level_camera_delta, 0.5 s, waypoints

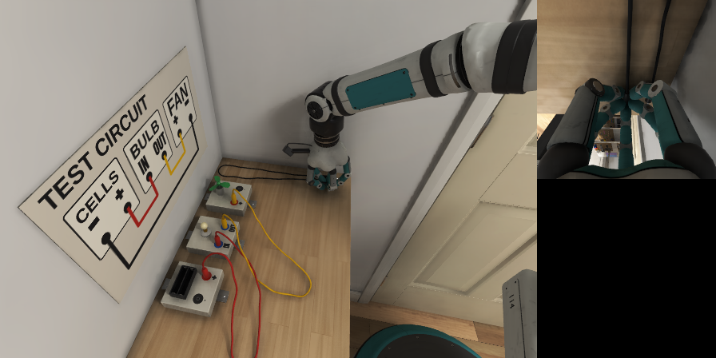R 157 571 531, 15 99 -3, 89 -12 44, 14, tips 0 -17 144, 16 -3 143, 7 9 140, -11 13 143, -9 -3 139. Camera 1452, -1 72 69, 100 1 0

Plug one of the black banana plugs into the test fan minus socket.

R475472483510459517486t500509495i485499493m495494496r508491494l507501497
